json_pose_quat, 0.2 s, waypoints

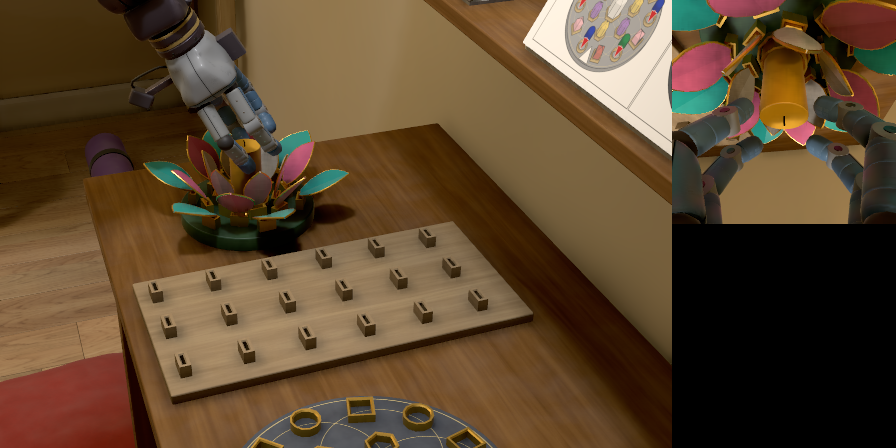R 669 -536 103, -9 -50 -86, 98 -18 0, 47, tips 18 -31 147, 18 32 147, -18 27 146, -18 -27 146. Base. Camera -420 -248 678, 80 -29 -52, -34 -94 0
{"arm": {"position": [0.669, -0.536, 0.103], "rotation": [0.167, 0.741, 0.619, -0.201], "gripper": 0.047, "thumb": [0.018, -0.031, 0.147], "index": [0.018, 0.032, 0.147], "middle": [-0.018, 0.027, 0.146], "ring": [-0.018, -0.027, 0.146]}, "base": [0.000, 0.000, 0.000]}

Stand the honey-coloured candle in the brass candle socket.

{"arm": {"gripper": 0.046, "thumb": [0.018, -0.031, 0.146], "index": [0.018, 0.031, 0.146], "middle": [-0.018, 0.030, 0.146], "ring": [-0.018, -0.030, 0.147]}}
